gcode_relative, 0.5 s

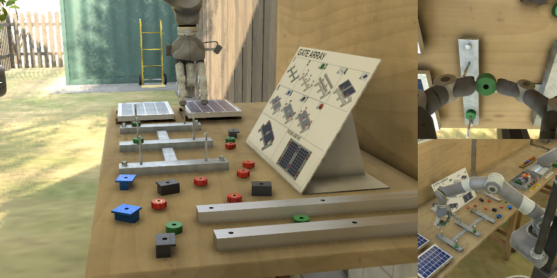R 610 376 115, 1 -1 -100, 17 -98 1, 24, tips 0 -26 158, 30 111 167, 0 21 160, -30 111 168. Base. Camera 704 -1070 348, -2 97 -25, 100 2 -1

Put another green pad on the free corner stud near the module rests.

G91 G1 X-15.8 Y31.2 Z-2.7 A0.0 B0.0 C0.0 S9.5
